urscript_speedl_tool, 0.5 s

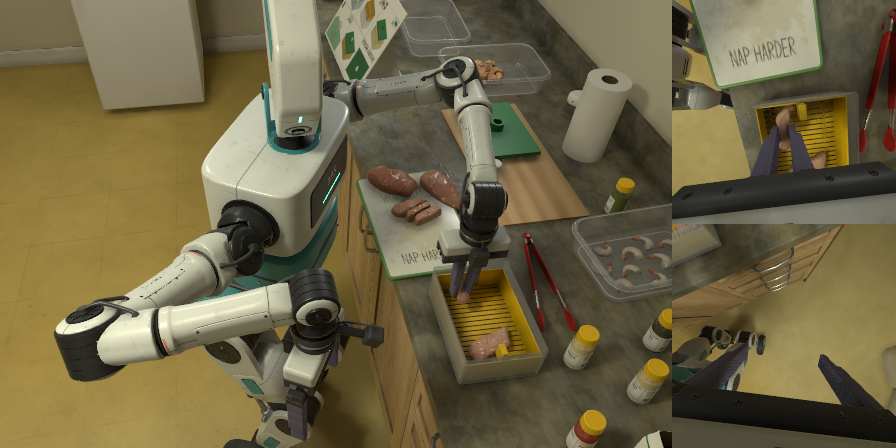R -16 889 486, 0 100 0, -34 0 -94, 128. L 280 980 779, 0 100 1, 99 0 15, 18. Base. Camera 1048, 1 71 70, 100 -2 0

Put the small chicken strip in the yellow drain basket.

speedl(in_tool([0.000, 0.000, 0.000, 0.00, 0.00, 0.00]), a=5) # right
rq_move(0) # right
speedl(in_tool([-0.001, 0.000, 0.067, 0.00, 0.00, 0.00]), a=5) # left
rq_move(176) # left
set_base([0.000, 0.000, 0.000])
